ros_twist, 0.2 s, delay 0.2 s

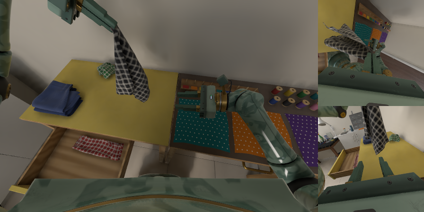R 411 -79 937, 21 94 -26, 98 -22 1, 46. L 491 122 1160, -9 -76 -64, -8 -64 77, 2. Base. Head 0 58. Camera 157 0 1305, 53 0 -85, 0 -100 0

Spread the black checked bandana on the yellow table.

right_twist: {linear: {x: -0.016, y: 0.106, z: 0.010}, angular: {x: 0.22, y: -0.07, z: -0.17}}
right_gripper: {position: 0.043}
left_twist: {linear: {x: 0.000, y: 0.000, z: 0.000}, angular: {x: 0.00, y: 0.00, z: 0.00}}
left_gripper: {position: 0.000}
cmd_vel: {linear: {x: 0.000, y: 0.000}, angular: {z: 0.00}}
head: {pan: 0.00, tilt: 0.00}
